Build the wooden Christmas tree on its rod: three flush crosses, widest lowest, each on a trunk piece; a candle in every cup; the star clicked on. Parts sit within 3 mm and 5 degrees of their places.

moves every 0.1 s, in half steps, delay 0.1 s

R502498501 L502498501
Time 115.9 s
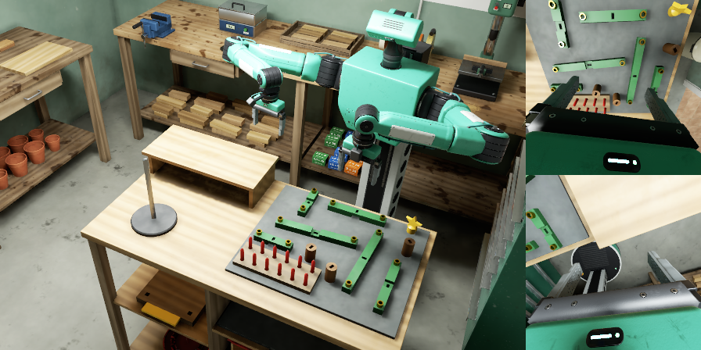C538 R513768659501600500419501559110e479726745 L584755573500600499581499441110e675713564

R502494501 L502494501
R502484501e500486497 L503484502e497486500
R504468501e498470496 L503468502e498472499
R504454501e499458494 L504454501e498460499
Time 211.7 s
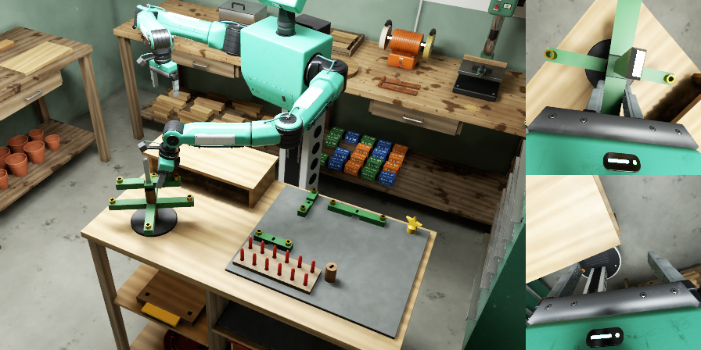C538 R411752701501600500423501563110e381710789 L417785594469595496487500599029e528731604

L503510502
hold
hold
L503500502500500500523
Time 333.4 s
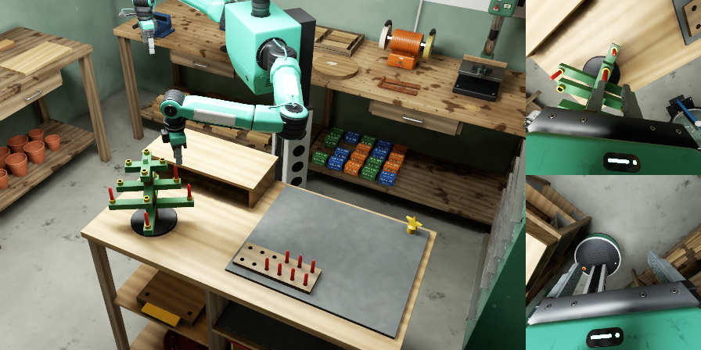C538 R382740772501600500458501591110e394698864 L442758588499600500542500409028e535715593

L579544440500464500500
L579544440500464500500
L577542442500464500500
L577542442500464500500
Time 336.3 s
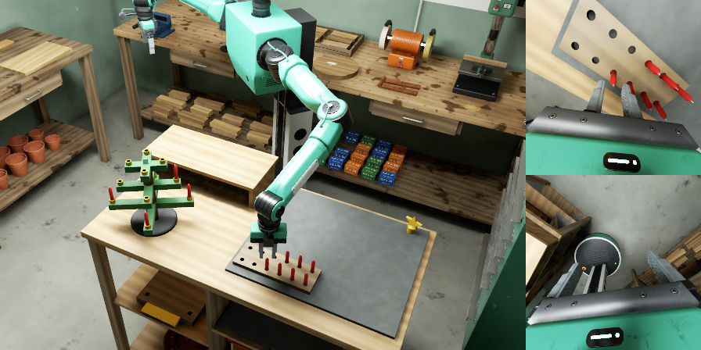C538 R382740772501600500458501591110e394698864 L513805531500600500600500500028e565715600

L502534504
L500540503
L502538501499500502500
L503532502
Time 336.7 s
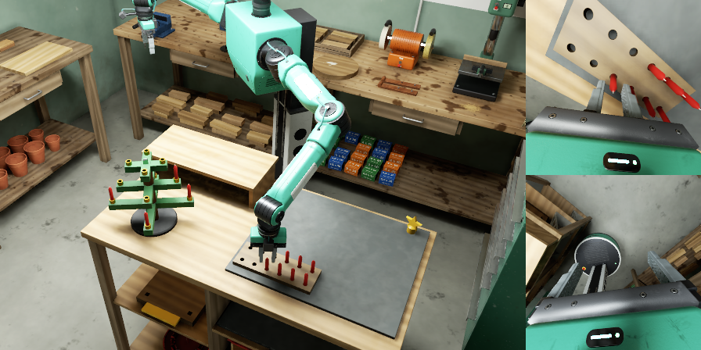C538 R382740772501600500458501591110e394698864 L513814531500600500600500500028e562717599

L503522502
hold
L500500503
hold
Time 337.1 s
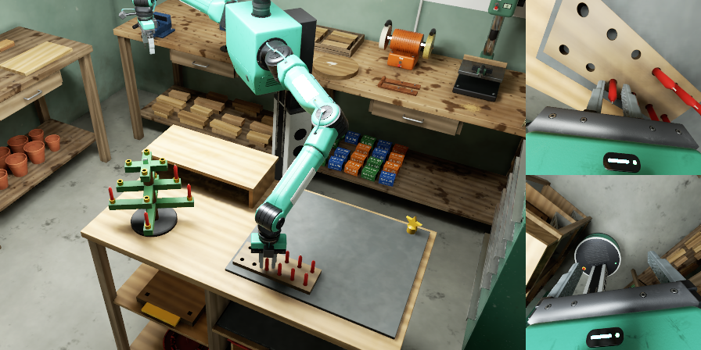C538 R382740772501600500458501591110e394698864 L513817531500600500600500500028e561718599

hold
L500498503500500500472
hold
hold
hold
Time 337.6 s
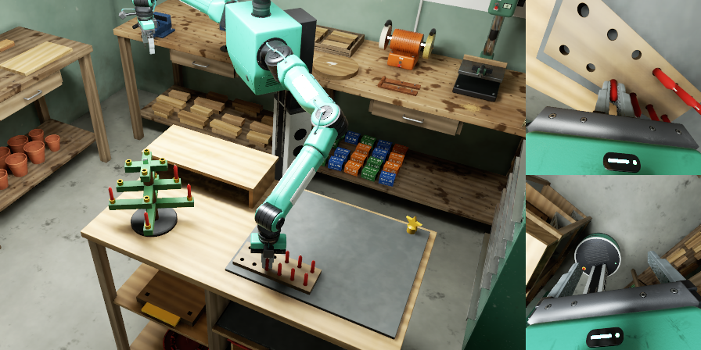C538 R382740772501600500458501591110e394698864 L513817531500600500600500500011e561718599

L500492503
L500468503
L503440502
L503412502
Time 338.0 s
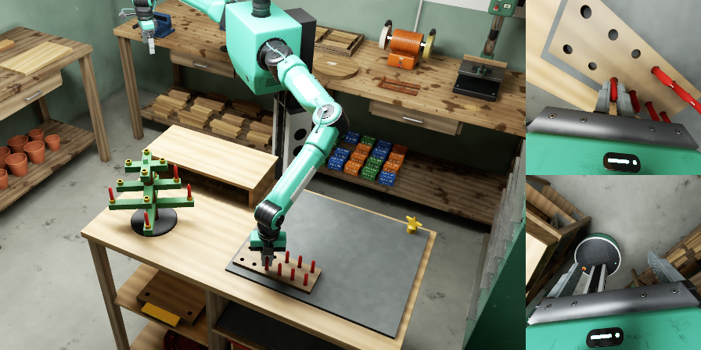C538 R382740772501600500458501591110e394698864 L513811531500600500600500500011e563716600

L498396506
L487392513
L474396523
L454410538
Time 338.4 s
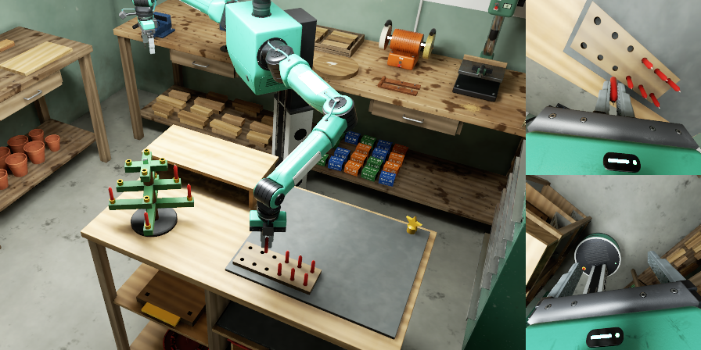C538 R382739772501600500458501591110e394698864 L510788533500600499600500500011e570712602

L440426552
L427442562502502501500
L422454566
L418462567
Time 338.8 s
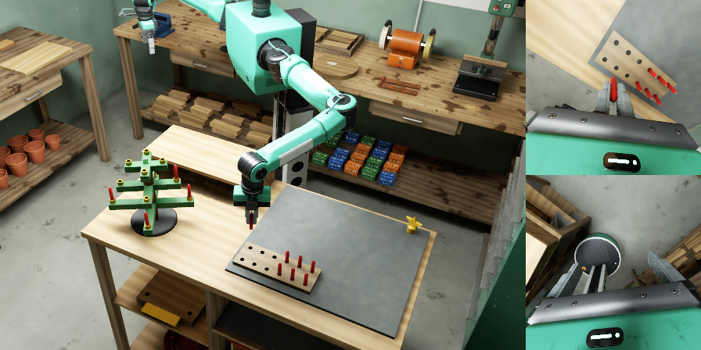C538 R382740772501600500459501591110e394698864 L493774547499600499600501500011e569712602

L418464567
L417462569501502498500
L418462570
L418464570
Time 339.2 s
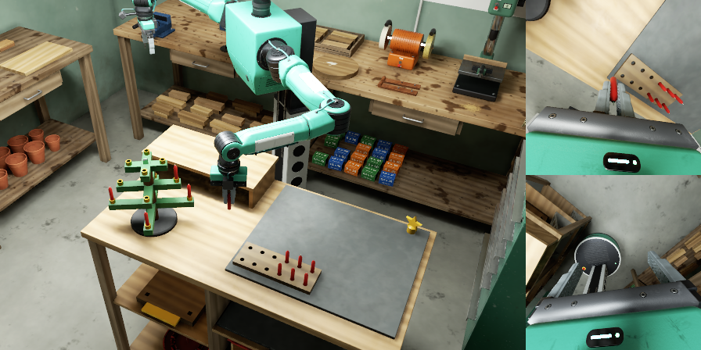C538 R382740772501600500458501591110e394698864 L475767562500600500600500499011e562714599

L419464569
L418462567e438508478
L419464569e432502479
L419462569
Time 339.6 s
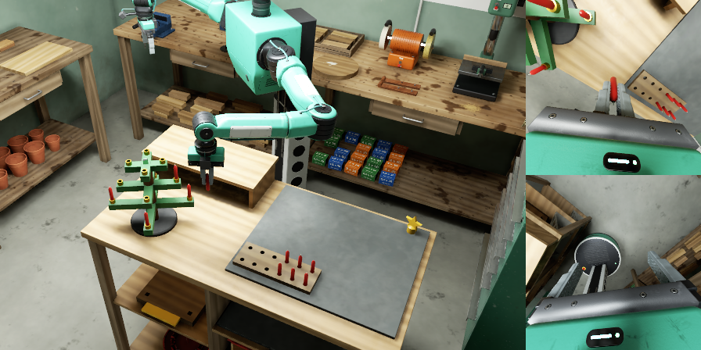C538 R382740772501600500458501591110e394698864 L456759576500600500600500499011e549716595

L419462569502502501500
L419462569
L419464569500502500500
L418464567
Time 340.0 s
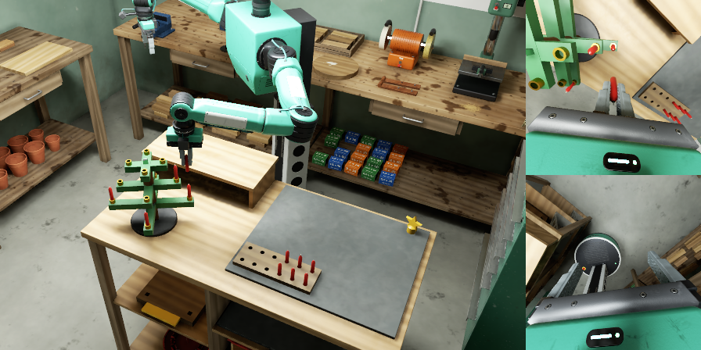C538 R382740772501600500458501591110e394698864 L441752589500600500600500498011e532717592

L418464567
L421464567
L421464567
L419468569e403482512
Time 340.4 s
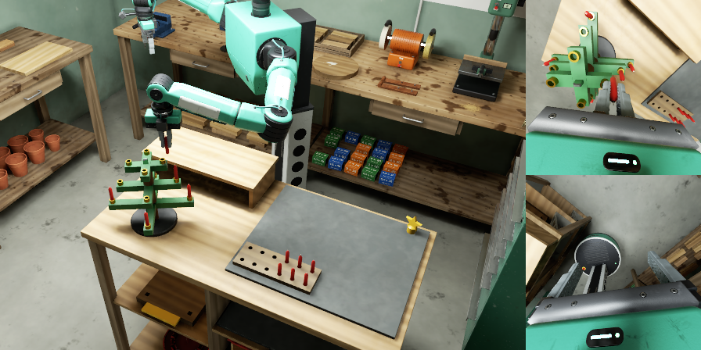C538 R382740772501600500458501591110e394698864 L422745603500600500600500498011e511716593

Re498500499 L421480567500502500500e412468517
L434518557e431486516
L451556542e452514512
L475584521e479532507
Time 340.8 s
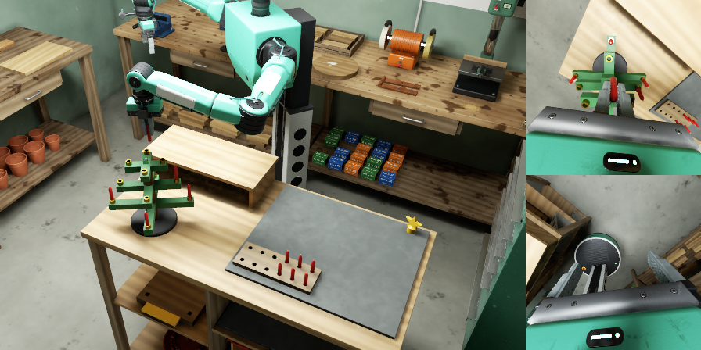C538 R382740772501600500458501591110e394698864 L406751616501600500600499497011e496714596

L493590505
L503576500
L504558501
L503530502
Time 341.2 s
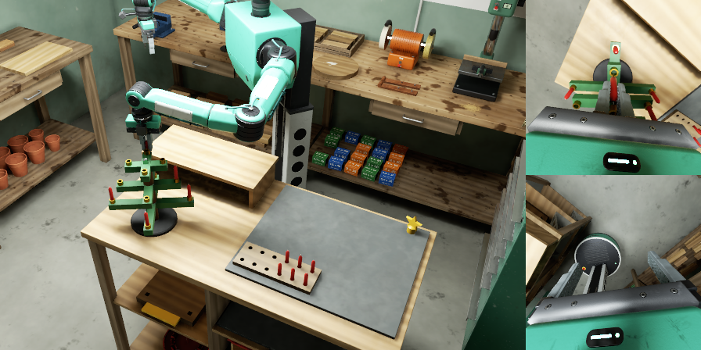C538 R382739772501600500458501591110e394698864 L406766616500600500600500497011e497720597

hold
hold
L503498500
L503498500
hold
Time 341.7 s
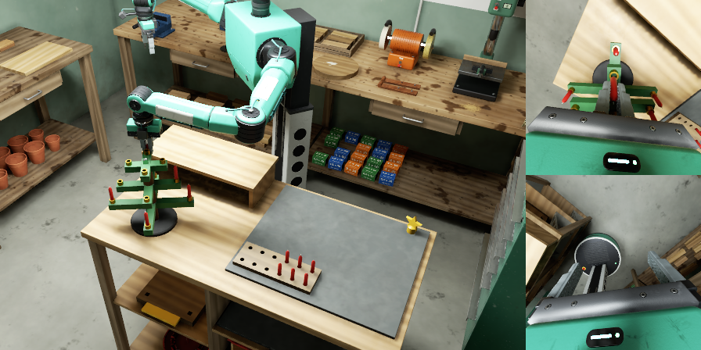C538 R382740772501600500458501591110e394698864 L406767616500600500600500497011e497721597

L504498501
L506498499
hold
hold
hold
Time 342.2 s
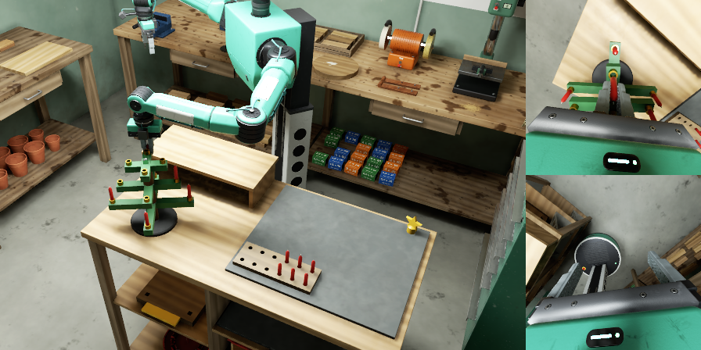C538 R382740772501600500458501591110e394698864 L407767616500600500600500497011e497721596

L502506504
L502514504
L503518502
L502520501
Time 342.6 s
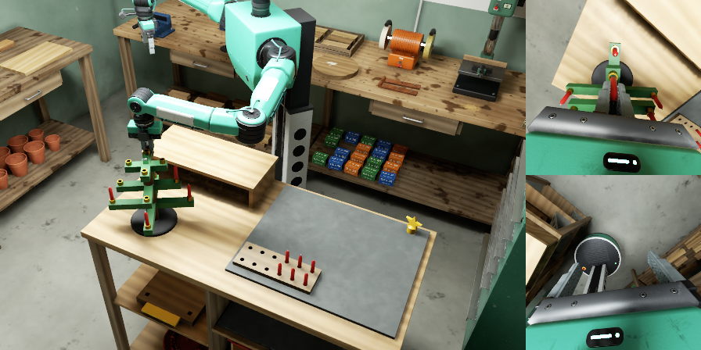C538 R382740772501600500458501591110e394698864 L407770616500600500600500497011e497722596

L502522501
L502520501
hold
L503502500
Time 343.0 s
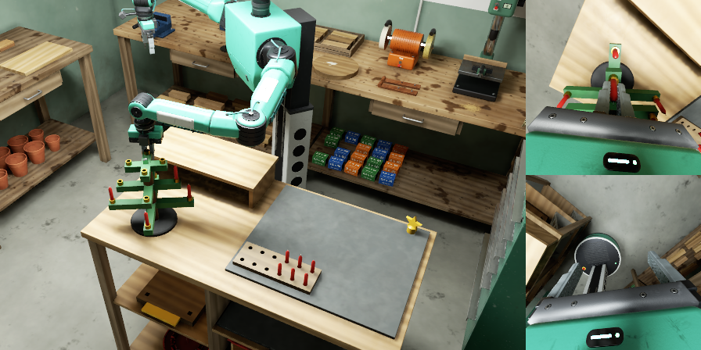C538 R382740772501600500458501591110e394698864 L406774616500600500600500497011e497724597

hold
hold
L503498502500500500517
hold
hold
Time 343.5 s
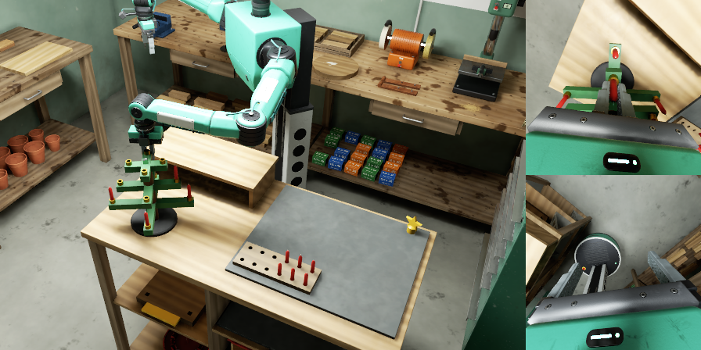C538 R382740772501600500458501591110e394698864 L407774616500600500600500497028e498724597

hold
L502494501
L502472501
L502446501
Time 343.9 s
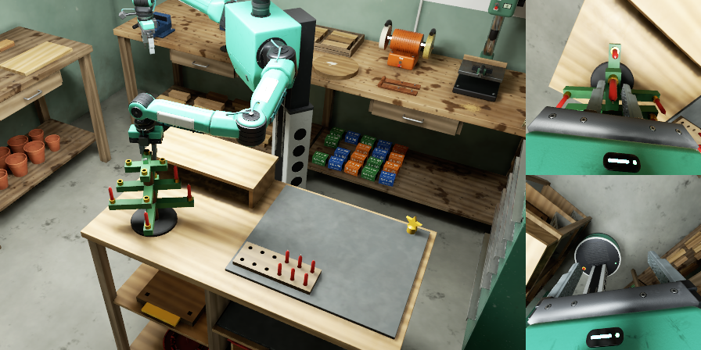C538 R382740772501600500458501591110e394698864 L407770616500600500600500497028e497723596

L502424501
L503410500
L506400499500498500500
L513400493500496500500
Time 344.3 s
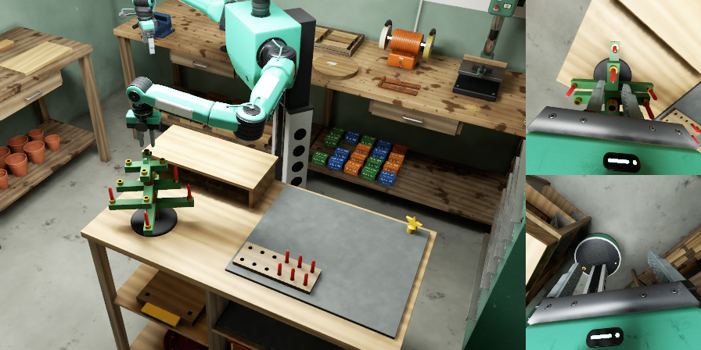C538 R382740772501600500458501591110e394698864 L407750616500600500600500498028e496716596

L540426476500486500500
L569462458500476500500
L586502451500470500500e583498482
L589530446500468500500
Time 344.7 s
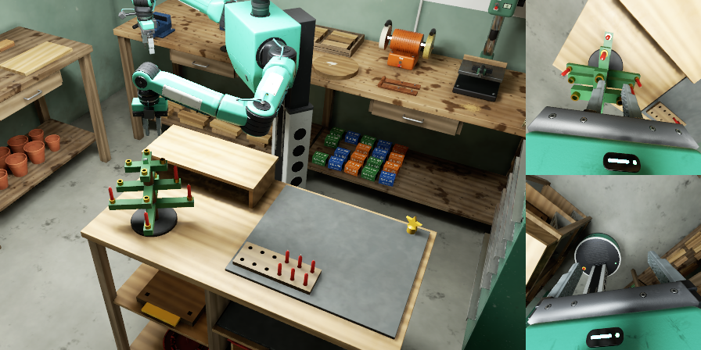C538 R382740772501600499458501591110e394698864 L419744608500600500599500513028e509713594

L589542446500468500500
L588542448500468500500
L587542449501470498500
L587542449501470498500
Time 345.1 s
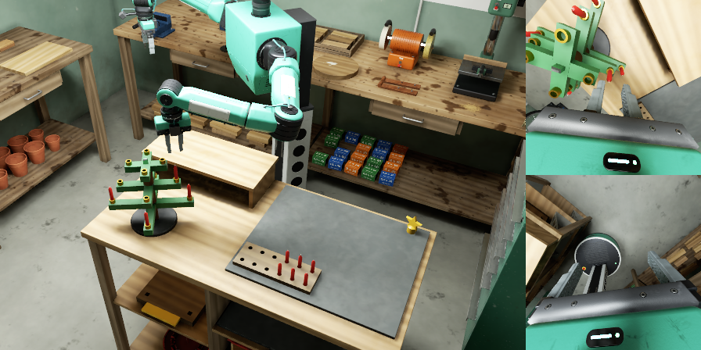C538 R382740772501600500458501591110e394698864 L441755595500600500592500539028e530716592

L587540449500468500500
L588540448500468500500
L587540449500468500500
L587542449500468500500
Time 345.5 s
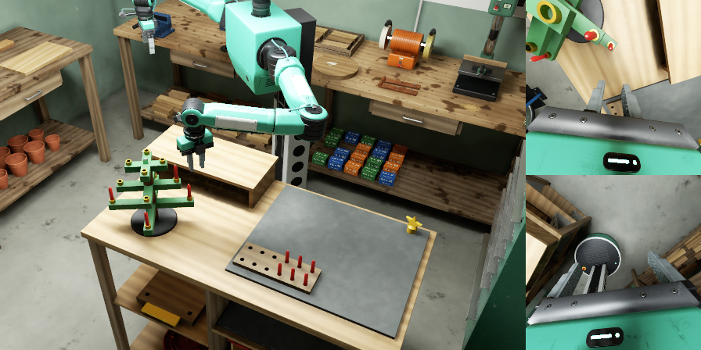C538 R382739772501600500458501591110e394698864 L457763585500600500582500558028e550716595

L587542449500468500500
L588540448498470499500
L587540449498470499500
L587540449500468500500
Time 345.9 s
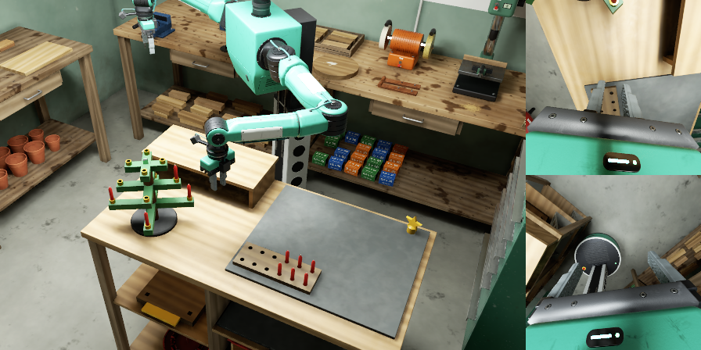C538 R382740772501600500458501591110e394698864 L478774572500600500564500577028e565713600

L587540449500468500500
L587540449500468500500e543494519
L587540449500468500500
L585540448499468502500
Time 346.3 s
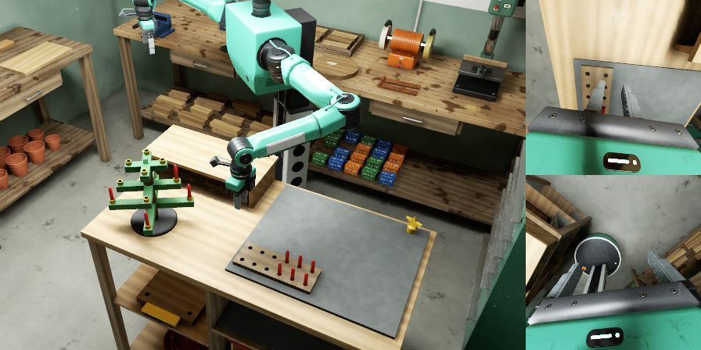C538 R382740772501600500458501591110e394698864 L495782561500600500546500589028e575711605

L588542448498468499500
L587540449498470499500
L587540449500470500500
L587540449500468500500e511502506
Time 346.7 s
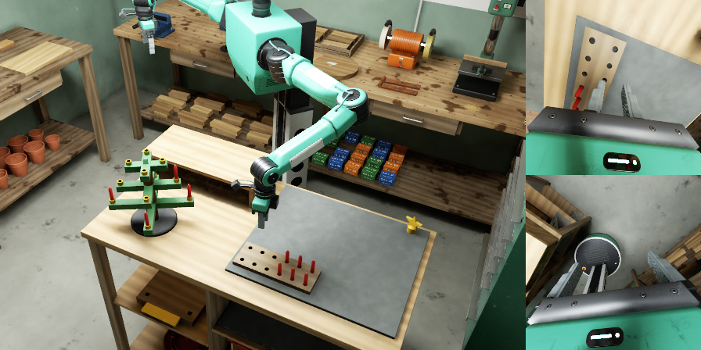C538 R382740772501600500458501591110e394698864 L516793548500600501520499598028e580709609

L584538449497470500500
L577538454497472500500
L554542471498480499500
L526542487
